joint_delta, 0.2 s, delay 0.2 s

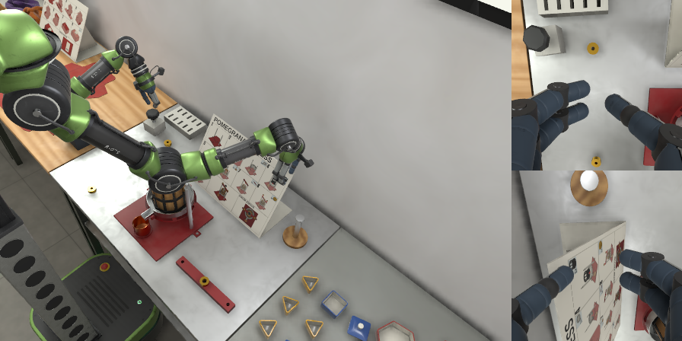R joints 32 31 76 20 -75 148, 618 -522 296, -5 0 -100, -100 0 5, 42, tips 0 -30 145, 12 29 147, -12 29 146. L joints -11 13 102 -144 102 -81, 552 81 297, 19 6 -98, -16 -98 -9, 14, tips 0 16 145, 12 -15 147, -12 -14 146. Torso joints 825. Base. Camera -144 -952 1291, 53 39 -75, 65 -76 6

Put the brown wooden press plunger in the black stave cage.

R504503491504503495501t500500500i500500500m500500500 L494501499496498504501t500500500i500500500m500501500 B500452499
